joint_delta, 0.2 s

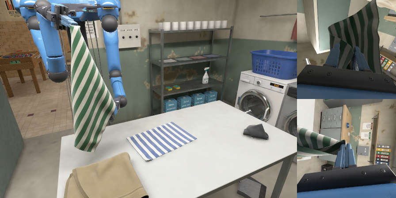R joints -15 41 137 15 -108 85, 564 -30 1489, 81 47 -34, 25 24 94, 2. L joints -8 -3 83 100 -45 -104, 541 -3 1044, 62 -79 0, 79 62 0, 36. Torso joints 835. Base. Camera 1386 -47 1476, -85 35 -39, 39 92 -3

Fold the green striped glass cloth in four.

R500500500500500499498 L505501500497496503478 B500500500
